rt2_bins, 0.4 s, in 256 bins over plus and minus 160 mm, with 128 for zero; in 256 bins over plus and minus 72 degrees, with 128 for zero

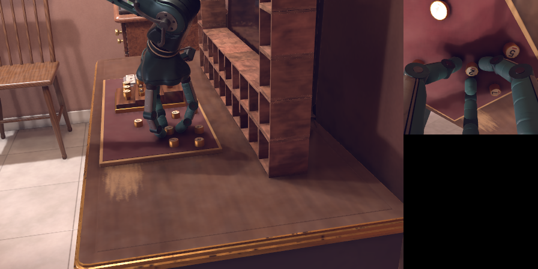R 228 -352 786, 0 0 -100, -54 -84 0, 28, tips 0 -22 152, 19 11 153, -19 11 153. Base. Camera -482 -825 1143, 80 45 -41, 47 -88 -5

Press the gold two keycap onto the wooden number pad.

0 128 128 128 128 128 128 254 128 133 128 123 125 127 133 125 127 128 128 128
